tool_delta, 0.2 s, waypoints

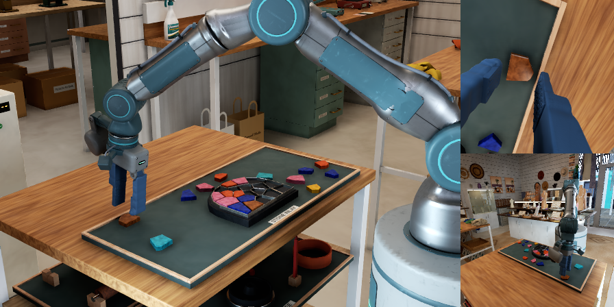R -253 574 1219, -13 98 12, -77 -18 61, 46. Base. Camera 1516, 0 35 93, 100 1 0

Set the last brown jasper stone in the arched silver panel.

R500497516500500500500 B500500500
